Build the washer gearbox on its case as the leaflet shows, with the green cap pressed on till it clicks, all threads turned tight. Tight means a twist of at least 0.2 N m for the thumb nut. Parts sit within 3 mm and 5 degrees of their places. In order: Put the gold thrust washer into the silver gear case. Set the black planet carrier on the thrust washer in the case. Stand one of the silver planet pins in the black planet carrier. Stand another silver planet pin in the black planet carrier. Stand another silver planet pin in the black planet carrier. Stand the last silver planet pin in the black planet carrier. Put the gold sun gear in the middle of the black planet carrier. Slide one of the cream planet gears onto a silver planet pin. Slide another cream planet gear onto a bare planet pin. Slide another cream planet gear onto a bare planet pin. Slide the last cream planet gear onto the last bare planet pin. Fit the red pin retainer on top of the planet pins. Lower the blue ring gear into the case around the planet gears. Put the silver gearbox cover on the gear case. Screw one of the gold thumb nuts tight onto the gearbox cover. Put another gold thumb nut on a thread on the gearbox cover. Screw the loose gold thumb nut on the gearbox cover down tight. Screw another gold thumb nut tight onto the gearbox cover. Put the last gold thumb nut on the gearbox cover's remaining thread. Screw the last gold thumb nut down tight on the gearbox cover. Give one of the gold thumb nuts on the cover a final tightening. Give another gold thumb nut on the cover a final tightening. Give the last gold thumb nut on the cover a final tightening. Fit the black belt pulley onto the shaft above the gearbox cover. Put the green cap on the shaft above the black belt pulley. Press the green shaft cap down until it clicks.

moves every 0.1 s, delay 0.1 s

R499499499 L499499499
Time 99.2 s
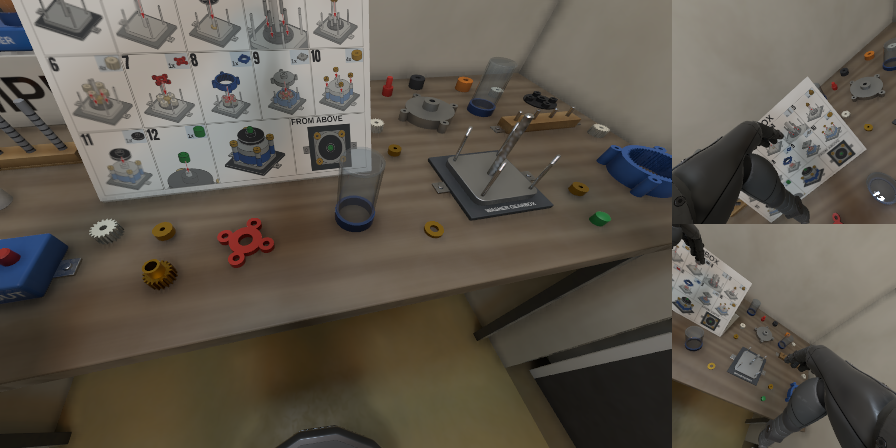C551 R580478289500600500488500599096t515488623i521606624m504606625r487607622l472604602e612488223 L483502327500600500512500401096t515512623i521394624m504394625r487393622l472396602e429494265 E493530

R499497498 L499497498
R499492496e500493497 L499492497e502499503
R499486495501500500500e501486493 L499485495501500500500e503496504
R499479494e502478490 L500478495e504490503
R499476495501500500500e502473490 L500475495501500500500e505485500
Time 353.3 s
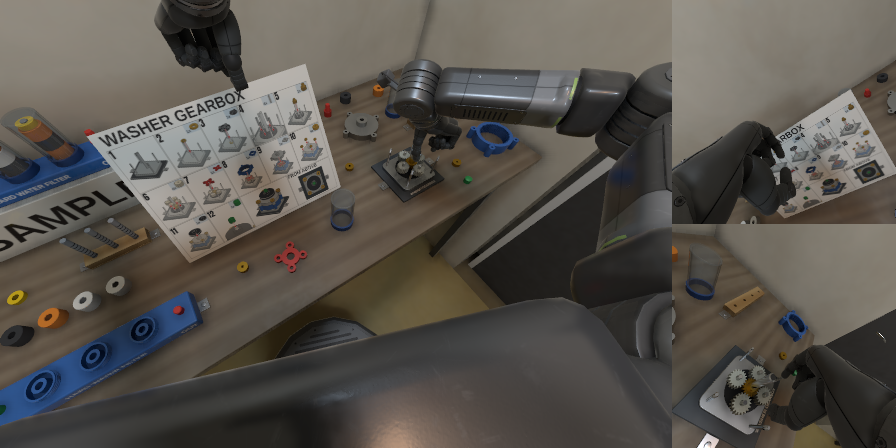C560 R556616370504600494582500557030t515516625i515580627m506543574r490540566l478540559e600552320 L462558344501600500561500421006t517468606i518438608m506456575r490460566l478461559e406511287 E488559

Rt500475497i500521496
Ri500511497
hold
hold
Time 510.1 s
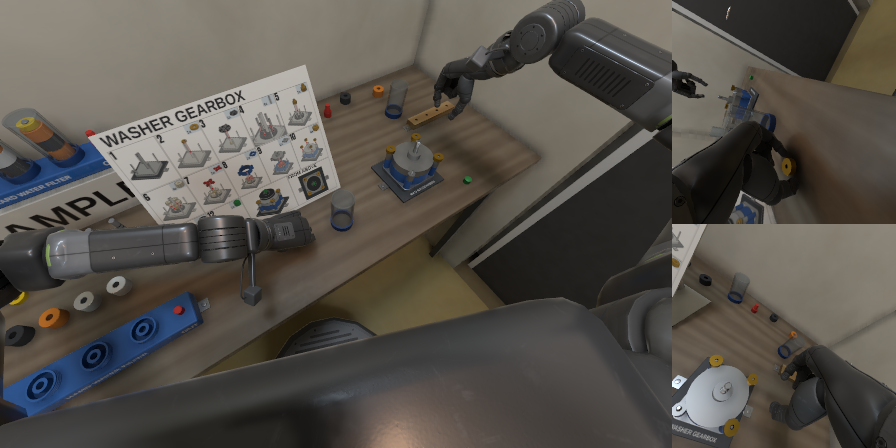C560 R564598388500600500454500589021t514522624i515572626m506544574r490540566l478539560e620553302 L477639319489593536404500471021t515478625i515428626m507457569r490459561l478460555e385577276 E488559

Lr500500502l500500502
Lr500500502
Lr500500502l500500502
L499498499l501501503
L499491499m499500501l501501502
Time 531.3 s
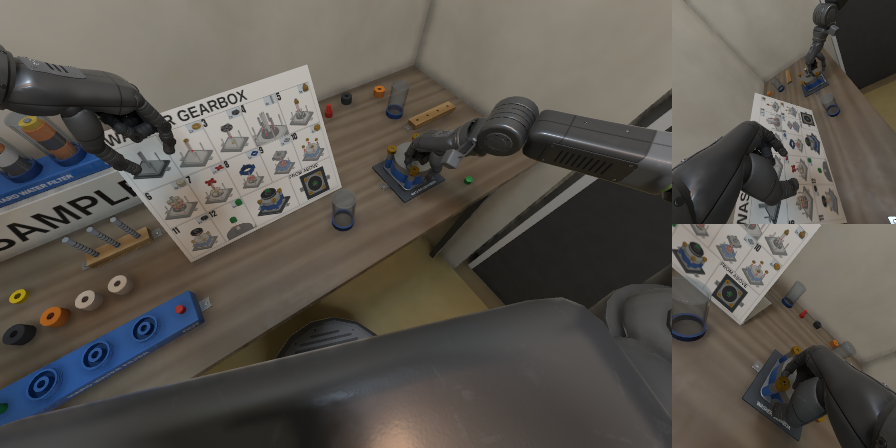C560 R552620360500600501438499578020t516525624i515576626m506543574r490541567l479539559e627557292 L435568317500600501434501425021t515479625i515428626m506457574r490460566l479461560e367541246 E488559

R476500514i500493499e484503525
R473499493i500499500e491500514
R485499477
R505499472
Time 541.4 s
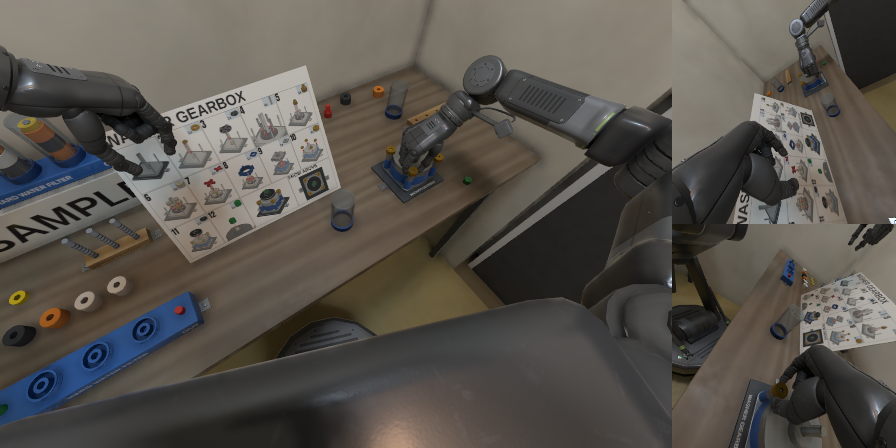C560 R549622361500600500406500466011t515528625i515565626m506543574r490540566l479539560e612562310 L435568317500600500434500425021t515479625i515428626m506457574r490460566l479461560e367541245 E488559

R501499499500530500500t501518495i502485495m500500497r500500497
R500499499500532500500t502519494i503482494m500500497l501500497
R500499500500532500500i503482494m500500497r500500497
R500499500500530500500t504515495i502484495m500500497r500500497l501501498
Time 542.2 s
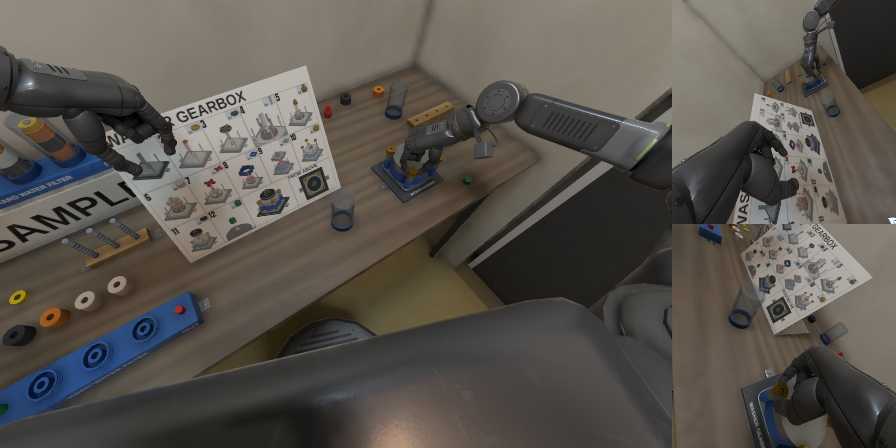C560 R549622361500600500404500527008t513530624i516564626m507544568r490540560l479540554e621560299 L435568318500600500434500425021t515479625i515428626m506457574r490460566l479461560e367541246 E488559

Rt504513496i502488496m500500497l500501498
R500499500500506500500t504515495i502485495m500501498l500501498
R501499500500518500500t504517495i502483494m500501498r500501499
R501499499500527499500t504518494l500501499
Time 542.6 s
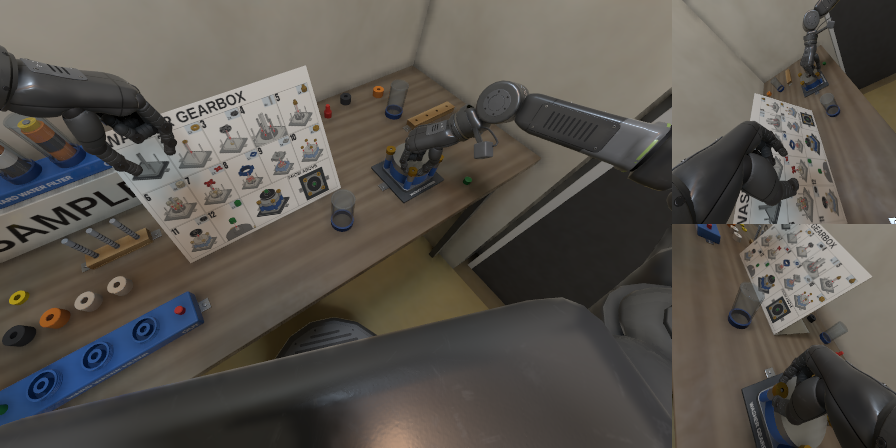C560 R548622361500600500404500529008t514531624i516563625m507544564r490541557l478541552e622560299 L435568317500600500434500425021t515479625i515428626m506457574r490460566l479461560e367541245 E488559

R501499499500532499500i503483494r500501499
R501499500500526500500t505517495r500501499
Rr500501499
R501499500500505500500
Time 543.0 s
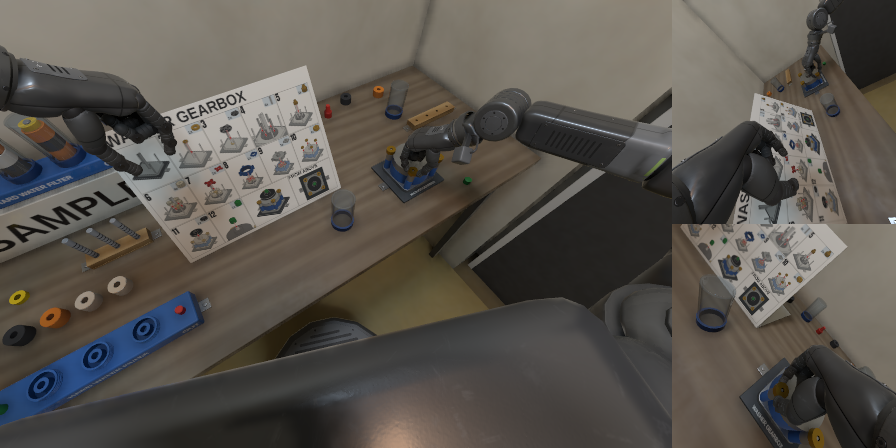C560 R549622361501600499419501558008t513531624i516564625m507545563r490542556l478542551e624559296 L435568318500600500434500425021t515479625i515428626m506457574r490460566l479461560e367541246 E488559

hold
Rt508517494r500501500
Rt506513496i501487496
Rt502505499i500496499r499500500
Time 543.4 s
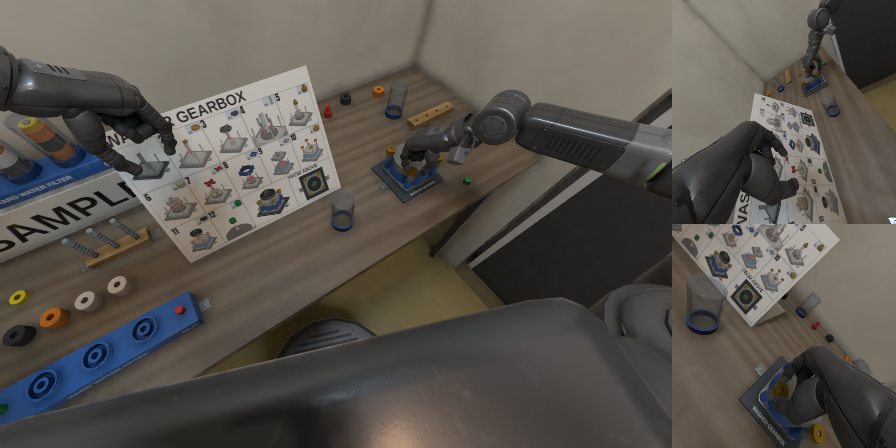C560 R548622361500600500423500564008t513531624i516563625m507545563r490542556l478542551e624559296 L435568317500600500434500425021t515479625i515428626m506457574r490460566l479461560e367541246 E488559

Rt500499500i500501500r500499500
Rt500499500i500501500
R501499500500498500500t500498500i500501500
R500499500500486500500t500497500i500501500
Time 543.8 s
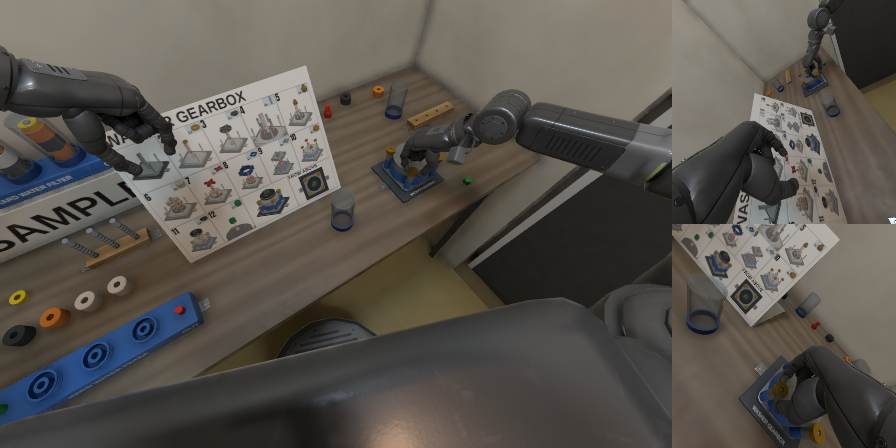C560 R549622361500600500423500564011t513530624i516566626m507545563r490542556l478542551e624558296 L435568318500600500434500425021t515479625i515428626m506457574r490460566l479461560e367541246 E488559

R500499499500473500500t500497500i500502500
R499499499501474501500i500502500
hold
R499500500500496500500t501498500i500500499m500499503r500499502l500499502
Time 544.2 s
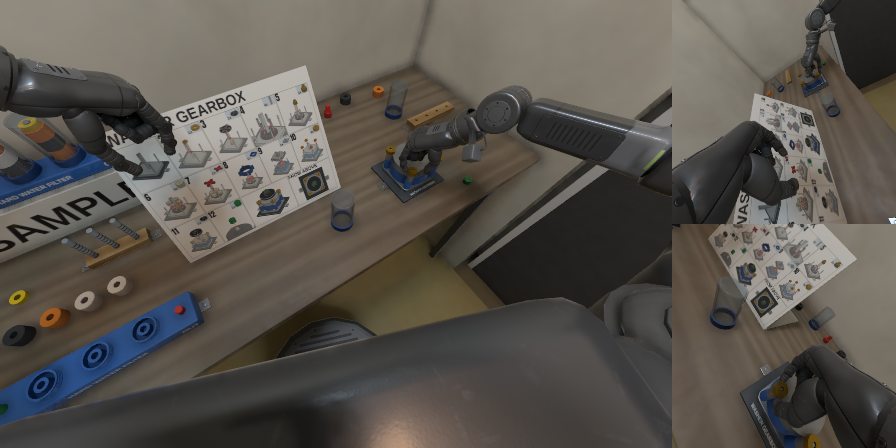C560 R549622361500600500410500543015t513527624i516568626m507545563r490542556l478542551e623559297 L435568317500600500434500425021t515479625i515428626m506457574r490460566l479461560e367541246 E488559

R500499500m500499507r500499504l501498503
Rt502498500m500498507l501498506
Ri499501500m500500506r500499506l500499504
Rt501504501i499498501m500501505r500499506l500499505
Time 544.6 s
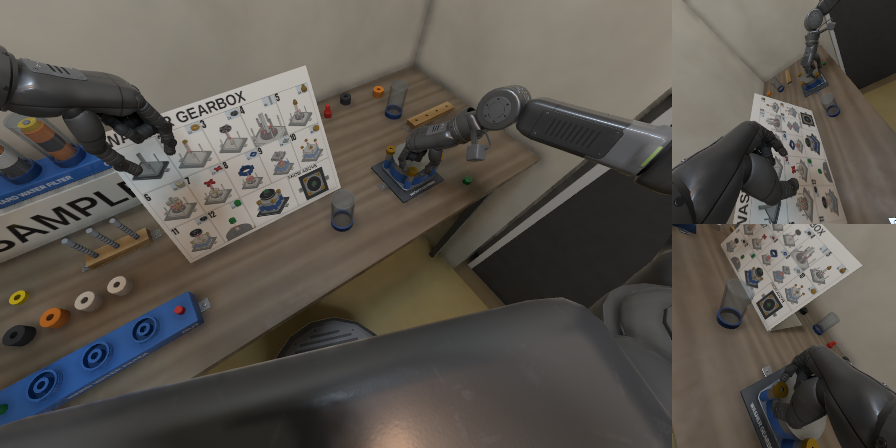C560 R549622361500600500408500540016t514525624i516568625m507543569r490541560l478540554e623560298 L435568317500600500434500425021t515479625i515428626m506457574r490460566l479461560e367541246 E488559

hold
Rt500505500i500496500l501500502
Rt500506500i500494500
Rt500505500i500496500
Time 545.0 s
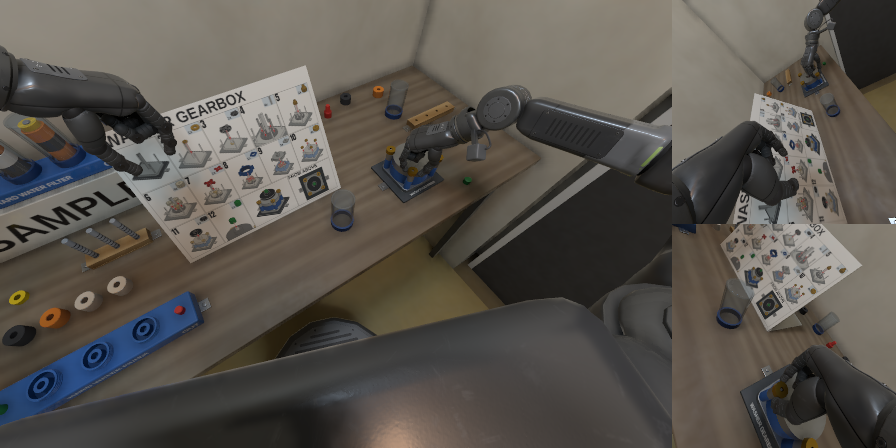C560 R549622361500600500408500540012t515529625i515567626m507544574r490540565l478539559e623560298 L435568317500600500434500425021t515479625i515428626m506457574r490460566l479461560e367541246 E488559

Rt501504499i501495499
Rt502522492i504478492m500500498r500500498l500500499
Rt504537481i507463481m500500497r500500497l500500497
Rt506543475i509457474m500500497
Rt506542476m500500497r500500497l501501497
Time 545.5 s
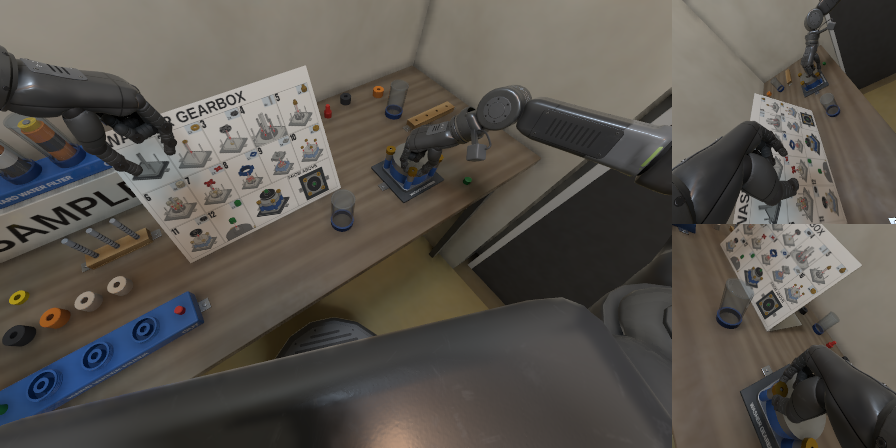C560 R549622361500600500408500540007t515532624i516564626m507544572r490540564l479539558e623560298 L435568317500600500434500425021t515479625i515428626m506457574r490460566l479461560e367541245 E488559

Rt505543476i509457474m500500497r500500497
Rt505542476m500500497l501501498
Rm500500497r500500497l500500498
hold
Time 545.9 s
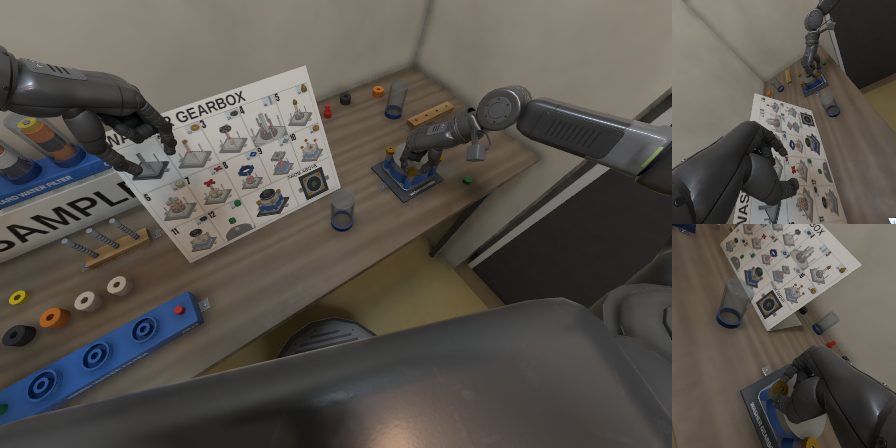C560 R549622361500600500408500540006t515533624i515565625m507544568r491540560l479540555e623560298 L435568317500600500434500425021t515479625i515428626m506457574r490460566l479461560e366541246 E488559

Rm500500497r499501497l500500498
hold
Rm500500497l500501498
hold
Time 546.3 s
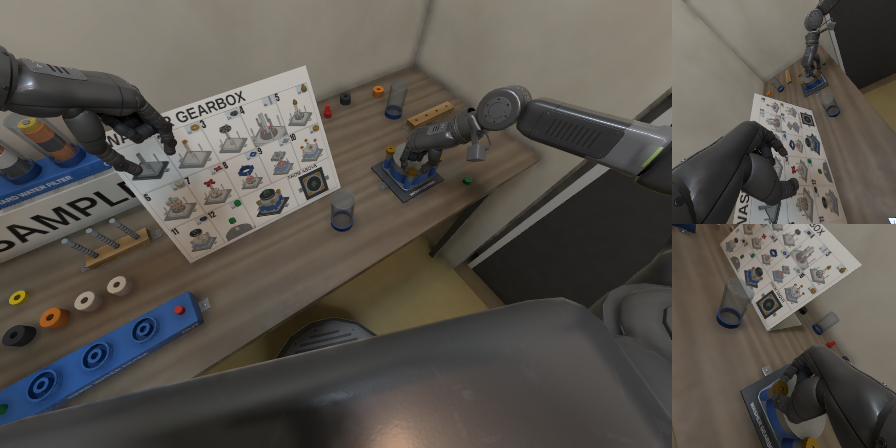C560 R549622361500600500408500540006t515533624i515565625m507544565r490541557l479540552e623560298 L435568317500600500434500425021t515479625i515428626m506457574r490460566l479461560e366541246 E488559

R499499499500506500500m500501499r500502499l500501499
R499499499500514500500
R499499499500520500500
R499499500500521499500
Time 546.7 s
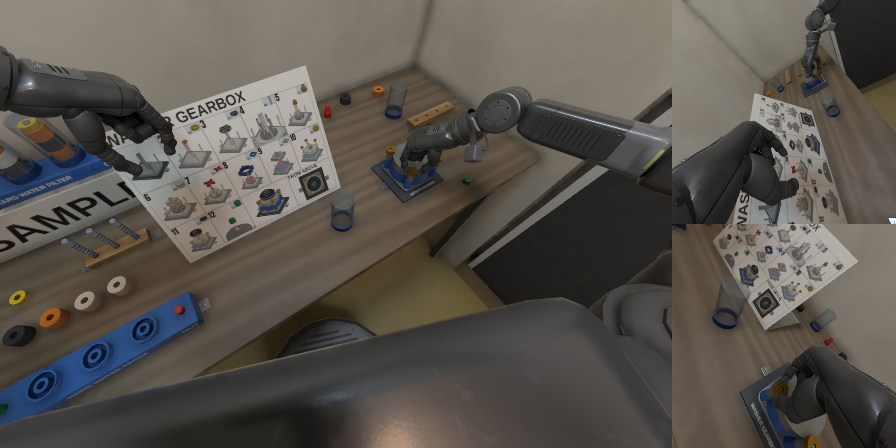C560 R549622361500600500410500544006t515533624i515565625m507545563r490542556l478541551e623559297 L435568317500600500434500425021t515479625i515428626m506457574r490460566l479461560e366541245 E488559

R499499500500521499500e502495498
R499498501500521500500
R500498501500515500500t512542477
hold
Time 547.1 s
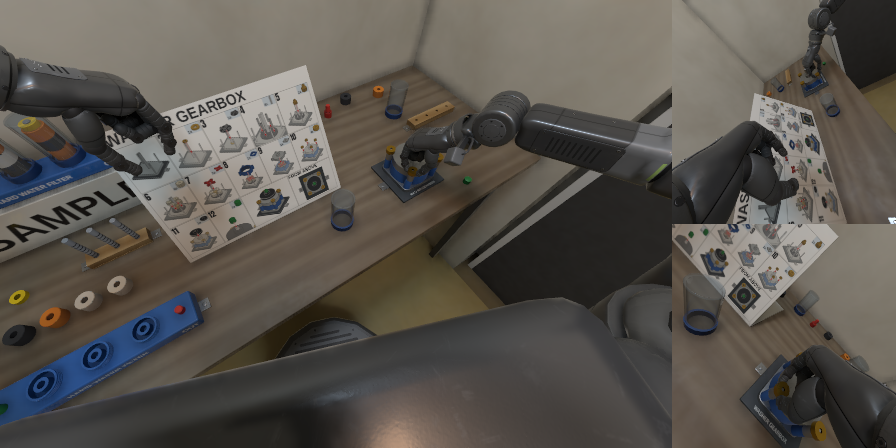C560 R548622361500600500428500569006t509534623i516564625m507545563r490542556l478542551e624558296 L435568317500600500434500425021t515479625i515428626m506457574r490460566l479461560e367541246 E488559

hold
Rt515542476
hold
R500498501501503500500
R500498501501509500500t516542476i508458475
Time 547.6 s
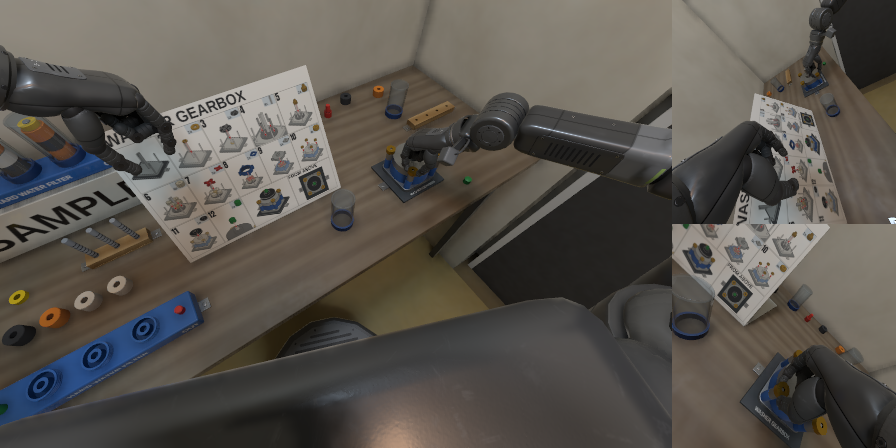C560 R548622361500600500432500573005t508534623i517564625m507545563r490542556l478542551e624558295 L435568317500600500434500425021t515479625i515428626m506457574r490460566l479461560e367541246 E488559

R500498501500515500500
R500498502500518500500t517542476
R501498502500518500500
R501498501500518500500t517543475i508458476
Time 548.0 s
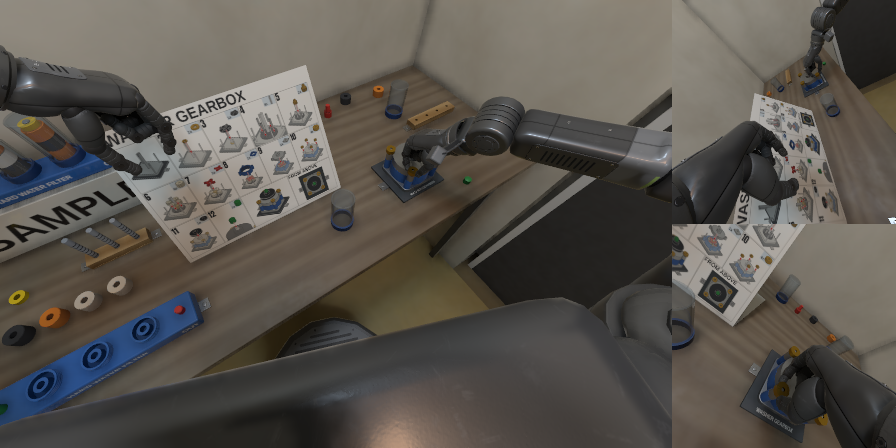C560 R548622361500600500447500585006t509534623i517563625m507545563r490542556l478542551e624558295 L435568317500600500434500425021t515479625i515428626m506457574r490460566l479461560e367541246 E488559

R501498501500516499500
Rt518543475
hold
R501498501500502500500
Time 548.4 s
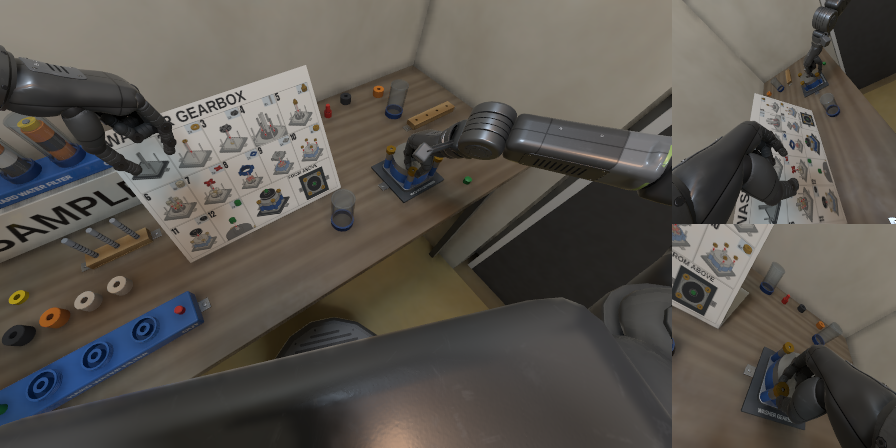C560 R548622361500600500461500592006t509534623i517563625m507545563r490542556l478542551e624559297 L435568317500600500434500425021t515479625i515428626m506457574r490460566l479461560e367541246 E488559

hold
R501498501500501500500t519543474
hold
R501498501500507500500
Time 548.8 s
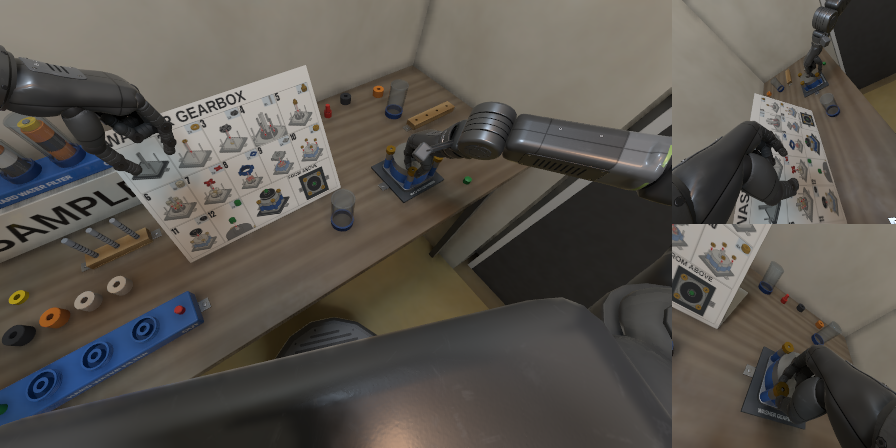C560 R548622361500600500462500592006t510533623i517564625m507545563r490542556l478542551e623559297 L435568317500600500434500425021t515479625i515428626m506457574r490460566l479461560e367541246 E488559

R500498501500515500500
R499499500500515500500
hold
Rt519544474i509459477
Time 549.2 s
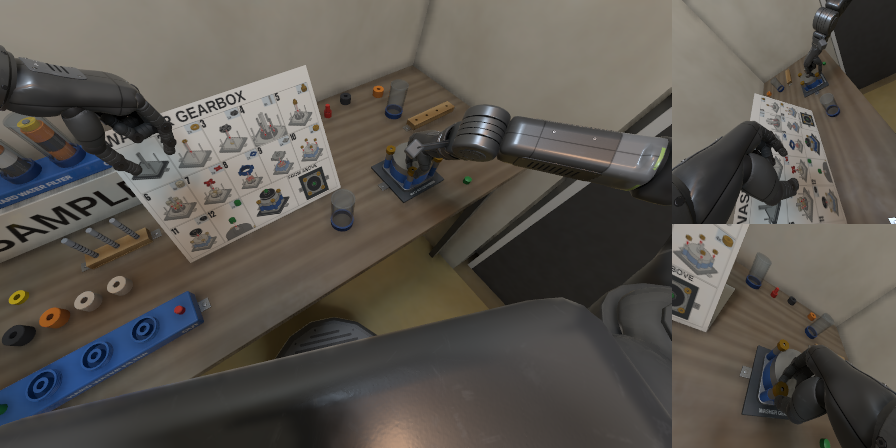C560 R548622361500600500475500597006t511533624i517564625m507545563r490542556l478542551e622560298 L435568317500600500434500425021t515479625i515428626m506457574r490460566l479461560e367541246 E488559

R500498500
hold
Rt513529487i505473489
R501499500t502505499i501495499
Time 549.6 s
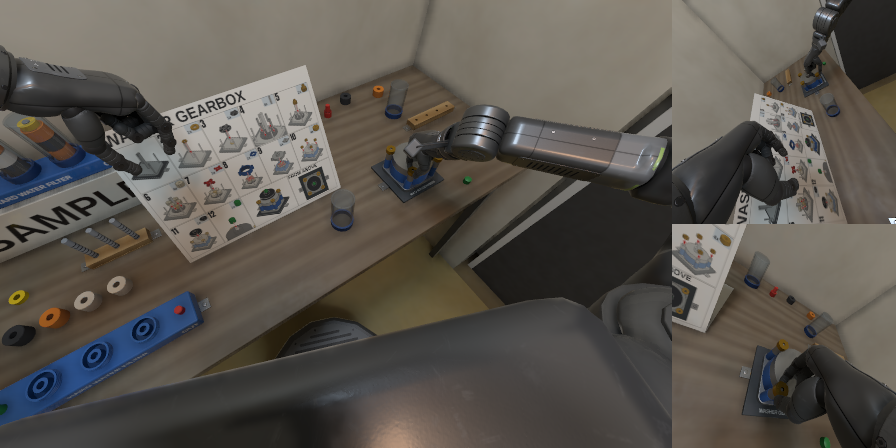C560 R548622361500600500475500597007t512533624i515564625m507545563r490542556l478542551e622560298 L435568317500600500434500425021t515479625i515428626m506457574r490460566l479461560e367541246 E488559

R501499500t499500500i501501500
Rt499500500i501502500
Rt500499499i500502500
Rt500499499i500502500
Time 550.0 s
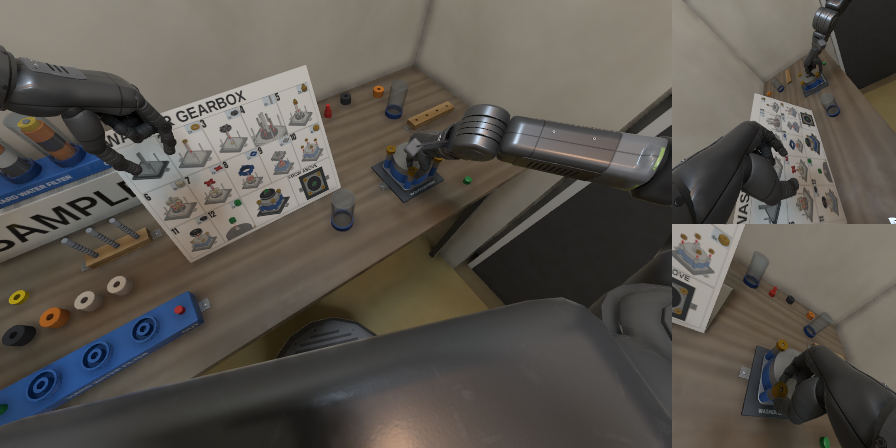C560 R548622361500600500476500597011t511530624i516566625m507545563r490542556l478542551e622560298 L435568317500600500434500425021t515479625i515428626m506457574r490460566l479461560e367541246 E488559

R500496500t502491499i500507500m500499503r500499502l500499502
R500487500t503490500i500508500m499499506r500499504l500499503
R500476501t503494501i499505500m499500506r500497505l501497504
R500467503500499500500i499500500m500500506r500499506l501499505
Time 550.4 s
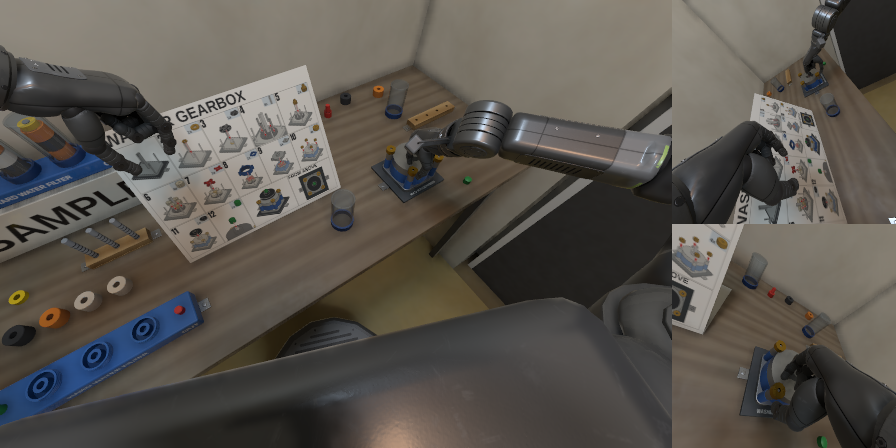C560 R549619361500600500476500597022t513522624i516574625m506544568r490541559l478541553e622560298 L435568317500600500434500425021t515479625i515428626m506457574r490460566l479461560e367541245 E488559

R502465510500495499500i499498500m500499505
R505467524500490500500i500498500m500499504r500501503l500500503e498487505
R509475540500484500500r500500502
R513486555500479500500r500500502
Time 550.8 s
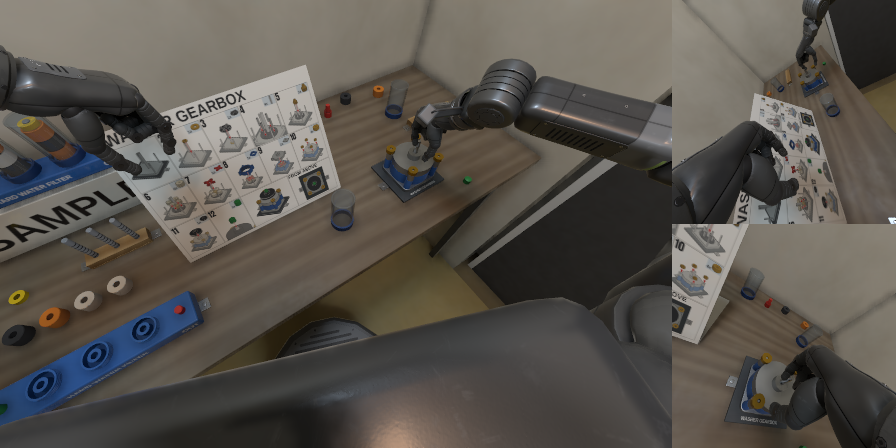C560 R550607367500600500468500595022t514521625i515572625m506543574r490541565l479539558e623556298 L435568317500600500434500425021t515479625i515428626m506457574r490460566l479461560e367541246 E488559

R514501560500477500500l500500501
R512516552500480500500
R508527536501485500500
R505529520501491500500
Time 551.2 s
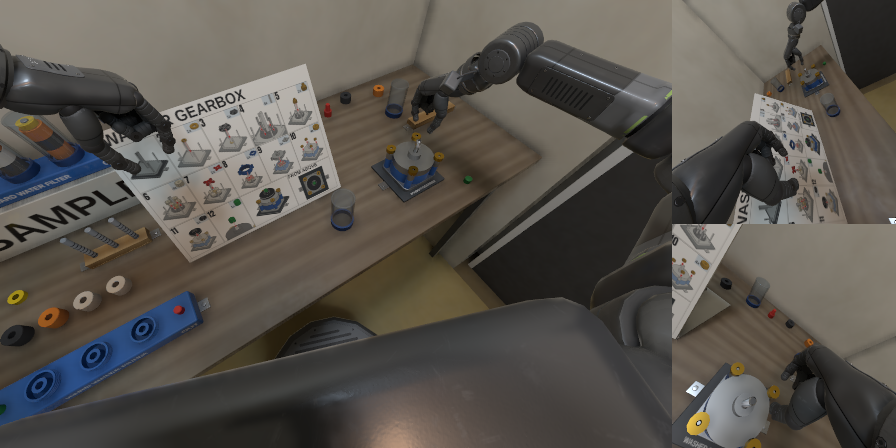C560 R554608387500600499444501583021t514521625i515572625m506543574r490540566l478539559e617556306 L435568317500600500434500425021t515479625i515428626m506457574r490460566l479461560e367541245 E488559

R503523509501495500500
R501512503
hold
hold
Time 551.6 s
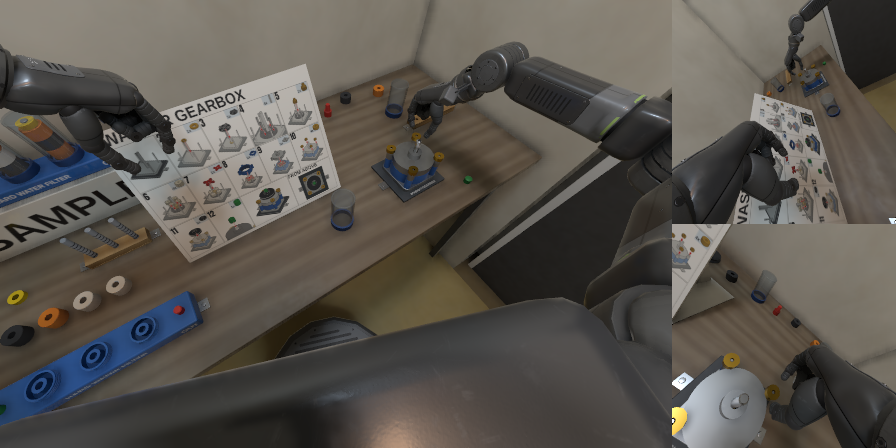C560 R555616392500600500439500579021t514521625i515572625m506543574r490540566l478539559e613560309 L435568317500600500434500425021t515479625i515428626m506457574r490460566l479461560e367541245 E488559

hold
R500503498t501501500
R499507498t501508499i501493499m500500499r500500499l501500499
R499511498t501502500i500498500m500500501r500499500l501500500
R499511499t500506499i500495499m500501500r500500499
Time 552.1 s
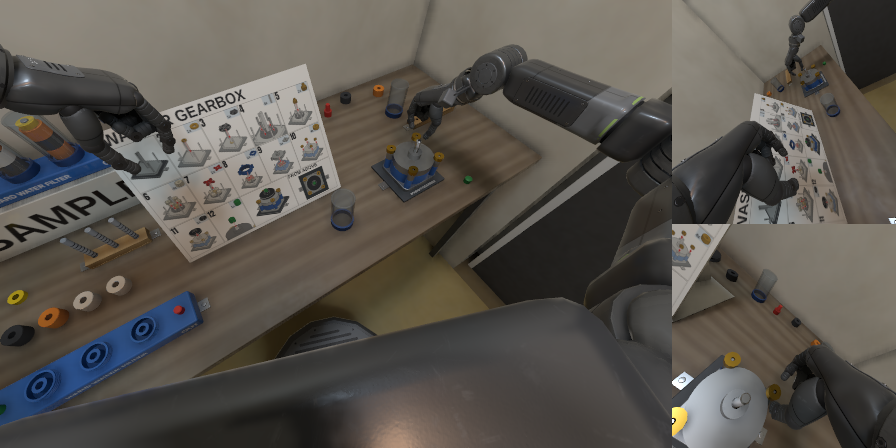C560 R555617392500600500439500579018t515524624i515570625m506543574r490540566l478539559e613560309 L435568317500600500434500425021t515479625i515428626m506457574r490460566l479461560e367541245 E488559

R500509499t499498500i499501500m500500501r500500501
R500506499t500498500
Ri500502501
hold
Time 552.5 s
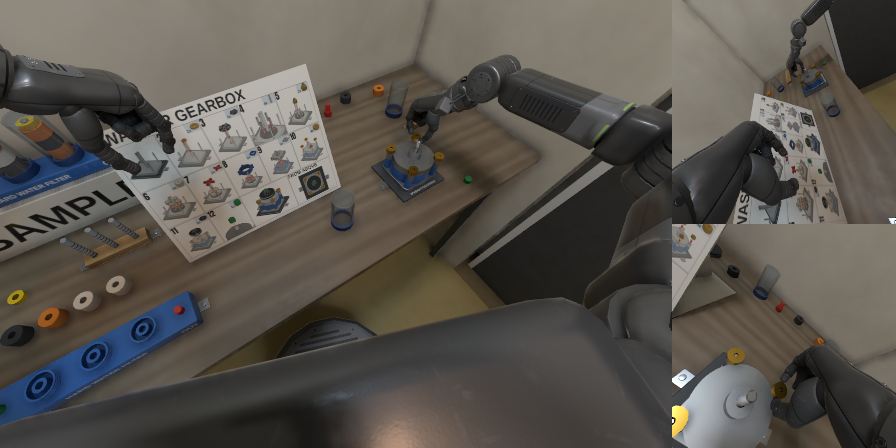C560 R555621391500600500439500579016t515525624i515569625m506543574r490540566l479539559e613562309 L435568317500600500434500425021t515479625i515428626m506457574r490460566l479461560e367541245 E488559

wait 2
Rt500502500i500497500
Rt500504500i500495500
Rt500504500i500495500
Rt500504500i500494500
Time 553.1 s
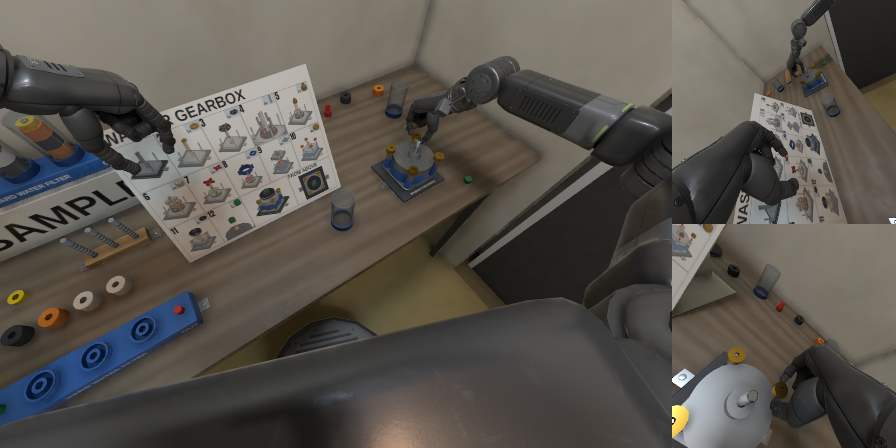C560 R555621391500600500439500579013t515527624i516567626m506543575r490540567l479539559e613562309 L435568317500600500434500425021t515479625i515428626m506457574r490460566l479461560e367541245 E488559

Rt500503500i500494500
Rt500503500i500499499
Ri501494498r500500499
Rt501509497i502487496m500500498r500500497l500500498
Rt501516495i503481494m500500497
R500499499t501517494i503480493m500500497r500500497l501500497
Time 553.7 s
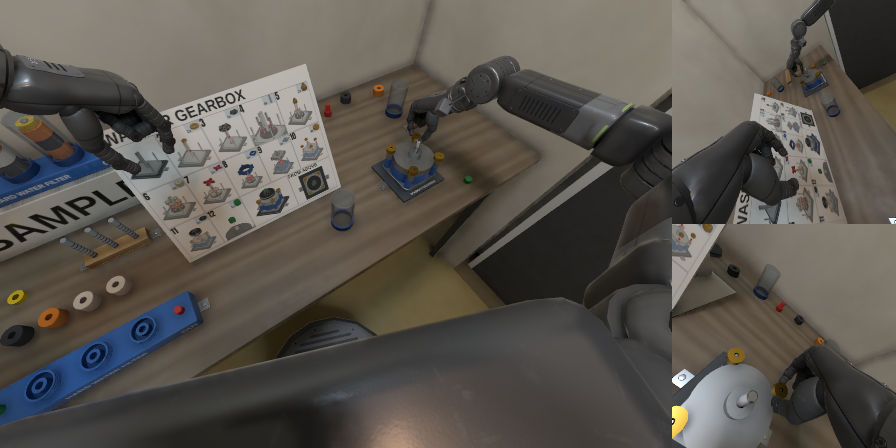C560 R555621391500600500439500579008t516530624i516563625m506543573r490540565l479539558e613562309 L435568317500600500434500425021t515479625i515428626m506457574r490460566l479461560e367541245 E488559

Rm500500497r500500497
Rm500500497r500500497l501500498
R500499499500502500500m500500497r500500497l500500498
R500499499500510500500m500500497r500500497l500500498
R500499499500519500500
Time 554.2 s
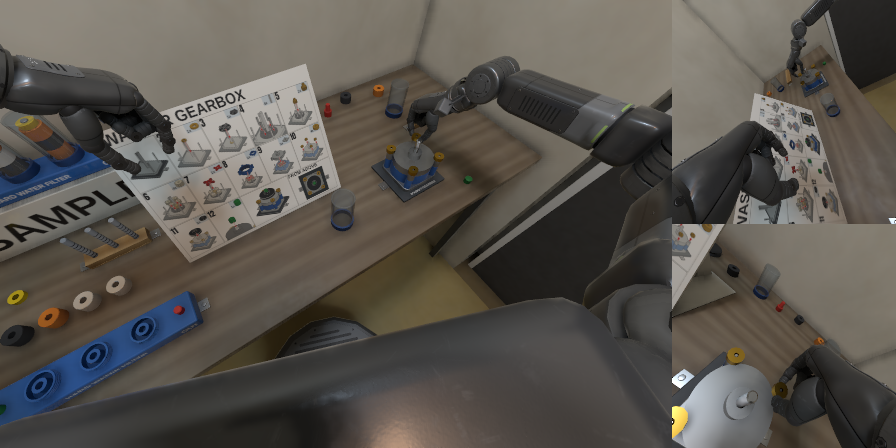C560 R555621392500600500439500580008t516530624i515563625m507544569r490540561l479539555e613562309 L435568317500600500434500425021t515479625i515428626m506457574r490460566l479461560e367541245 E488559

R501498499500524500500m500500497r500501497l500501498
R501498499500526500500
R501499500500527499500t505517495m500500497l500501498e497497503
R501499500500526499500m500501498r499501499l500501499
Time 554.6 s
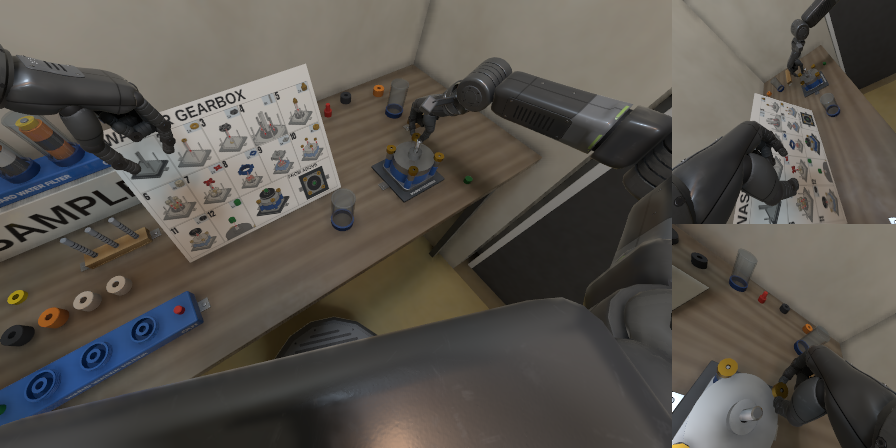C560 R555621391500600500459500591008t512530623i516563625m507544566r491540558l479540553e613561309 L435568317500600500434500425021t515479625i515428626m506457574r490460566l479461560e367541245 E488559

R501498500500518500500
Rt510517495i502482494m500501499r499501499l500501499
hold
hold
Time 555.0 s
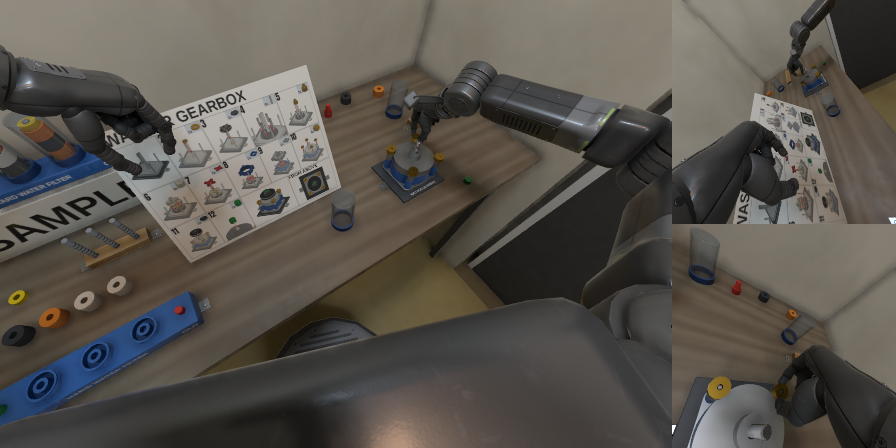C560 R555622392500600500486500599008t509530623i517562625m507544564r490541557l478541551e612561310 L435568317500600500434500425021t515479625i515428626m506457574r490460566l479461560e367541245 E488559

Rt512518495i502483494r500502500
Rt506509498i500491497r500501500
Rt499500500i499500500r500499500
Rt500499500i500501500r500499500
Rt500499500i500501500
R501499498t500498500i500501500
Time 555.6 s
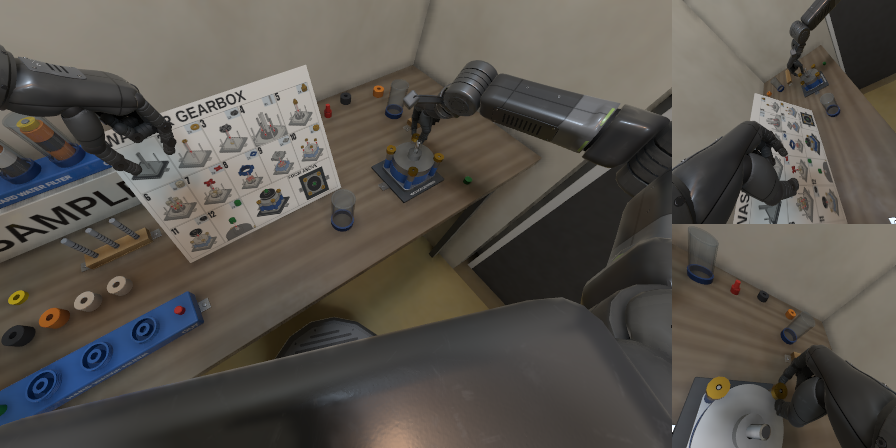C560 R555622392500600500487500599011t509528624i516564626m507545563r490542556l478542551e612561310 L435568317500600500434500425021t515479625i515428626m506457574r490460566l479461560e367541245 E488559

Rt500497500i500502500
Ri500503500
Ri500502499
Rt501499500m500500501l500500501
Rt503499500i499501500m500499505r500499502l500499503
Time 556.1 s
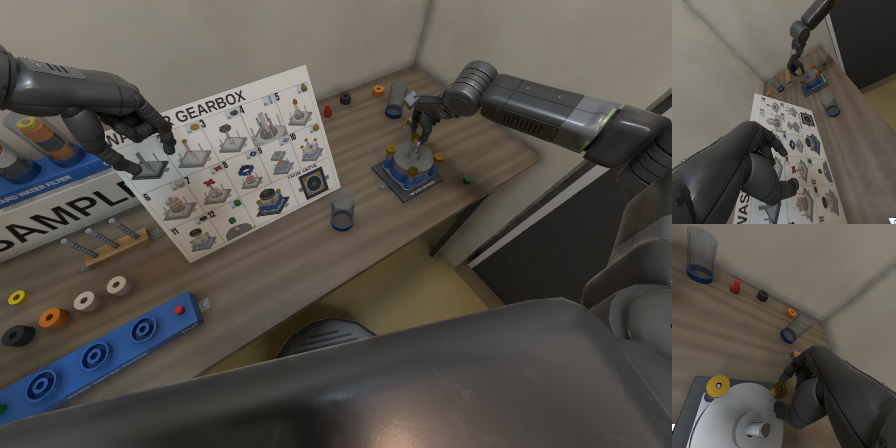C560 R555622392500600500487500599016t509525624i516567626m507545563r490542556l478542551e612561310 L435568317500600500434500425021t515479625i515428626m506457574r490460566l479461560e367541245 E488559

Rt504499500i499501500m500500506r500499506
Rt504500500m500500506r500499505l501498505
R499499499500492500500t503500501m500499505l500500504
R499499499500478500500m500499504r500500502e504494497
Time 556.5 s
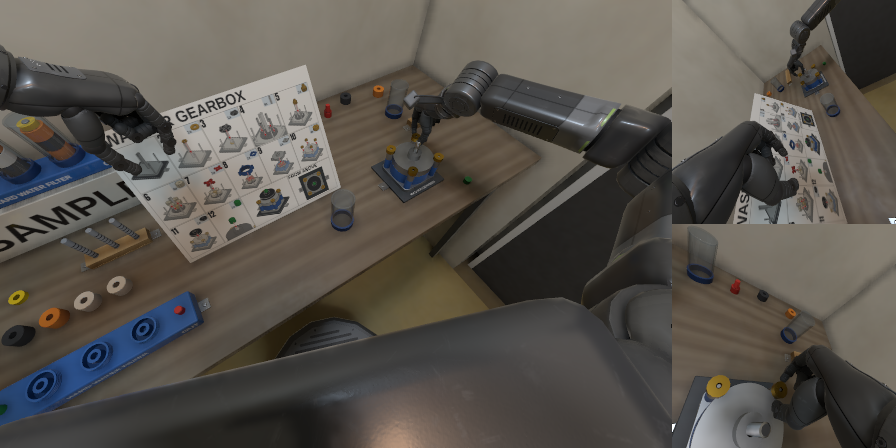C560 R555622392500600500487500599017t513525624i515569625m507544569r490541561l478540554e612561310 L435568317500600500434500425021t515479625i515428626m506457574r490460566l479461560e367541245 E488559

R501499499500466500500m499500503r500500502l500500502
R502498500501467500500r500500502
R500498500501480500500m500500501r500500502
Rr500500502l501500501
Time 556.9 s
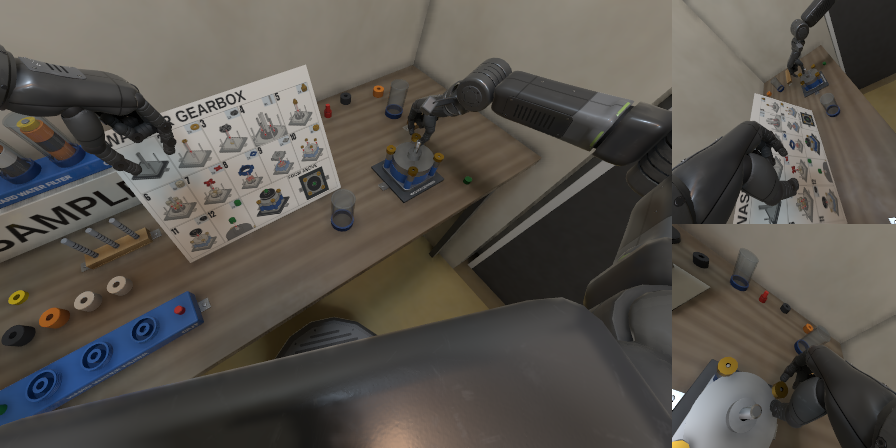C560 R555622392500600500454500589017t515525625i515569625m506544573r490540564l478540558e613560309 L435568317500600500434500425021t515479625i515428626m506457574r490460566l479461560e367541245 E488559

R499499499r500500502
hold
Rt500503500l500499501
Rt500506500i499496500
Rt500506500
